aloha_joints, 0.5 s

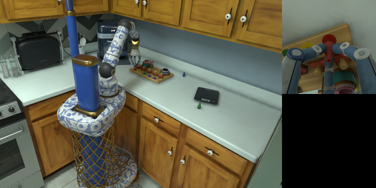R joints 7 36 14 88 -10 56 -8, 578 28 82, 2 0 -100, 95 32 2, 14, tips 0 -14 146, 12 8 145, -15 9 146. Torso joints 580. Base. Camera -1049 -700 795, 81 32 -50, 40 -92 4
[0.116, 0.622, 0.247, 1.543, -0.179, 0.975, -0.138, 0.10, 0.000, -0.014, 0.146, 0.012, 0.008, 0.145, -0.015, 0.009, 0.146, 0.580, 0.000, 0.000, 0.000]

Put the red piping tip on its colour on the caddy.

[0.091, 0.616, 0.230, 1.557, -0.207, 0.955, -0.108, 0.00, 0.000, -0.007, 0.143, 0.006, 0.004, 0.143, -0.007, 0.002, 0.142, 0.580, 0.000, 0.000, 0.000]
